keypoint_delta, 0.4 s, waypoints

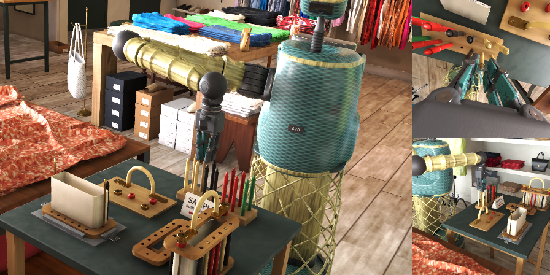R 68 647 1526, 0 100 -1, -84 1 55, 20. Base. Camera 801, 4 36 93, 99 -10 0

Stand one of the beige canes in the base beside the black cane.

R500509501
